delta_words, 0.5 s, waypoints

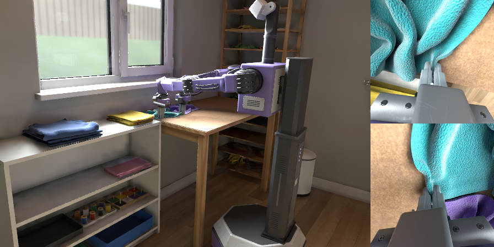R -7 448 1977, -6 100 3, -85 -7 51, 8. L -140 447 1844, -6 100 4, 81 7 -58, 7. Base. Camera 1243, 1 25 97, 100 -3 0

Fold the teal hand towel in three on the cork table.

R left 8 up 26 away 6 tipaway 1 cw 1 tipleft 2 close 2 L right 5 up 27 near 5 tipaway 1 ccw 1 tipleft 2 open 1 B500500500
